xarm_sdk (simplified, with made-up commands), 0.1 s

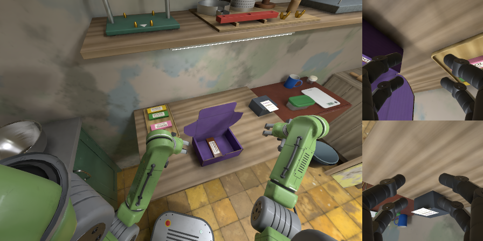R 580 -363 126, 52 -11 -85, 22 98 0, 43, tips 18 -30 147, 18 29 147, -18 29 147, -18 -30 147. L 425 102 121, 52 -7 -85, 13 99 -1, 54, tips 18 35 147, 18 -35 147, -18 -35 146, -18 35 147. Base. Camera 106 16 694, 63 13 -77, 20 -98 0
right.set_servo_cartesian([579.8, -363.2, 126.4, 179.9, 32.0, 167.5])
right.set_gripper_position(292)
right.move_thumb(18.4, -29.9, 146.6)
right.move_index(18.4, 29.4, 146.6)
right.move_middle(-18.4, 29.4, 146.6)
right.move_ring(-18.4, -29.8, 146.7)
left.set_servo_cartesian([424.7, 102.3, 121.2, -179.6, 31.9, 173.0])
left.set_gripper_position(366)
left.move_thumb(18.3, 35.0, 146.6)
left.move_index(18.4, -35.2, 146.8)
left.move_middle(-18.4, -35.0, 146.2)
left.move_ring(-18.4, 34.6, 146.6)
base.move(0.0, 0.0, 0.0)

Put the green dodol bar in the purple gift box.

right.set_servo_cartesian([580.4, -363.4, 125.9, 180.0, 32.0, 167.5])
right.set_gripper_position(294)
right.move_thumb(18.4, -30.4, 146.6)
right.move_index(18.4, 29.7, 146.7)
right.move_middle(-18.4, 29.7, 146.7)
right.move_ring(-18.4, -29.3, 146.7)
left.set_servo_cartesian([458.6, 140.8, 115.0, -179.8, 31.7, 163.6])
left.set_gripper_position(364)
left.move_thumb(18.3, 35.3, 146.9)
left.move_index(18.4, -35.7, 146.8)
left.move_middle(-18.4, -35.3, 146.2)
left.move_ring(-18.4, 35.0, 146.6)
base.move(-0.1, 0.1, 0.0)
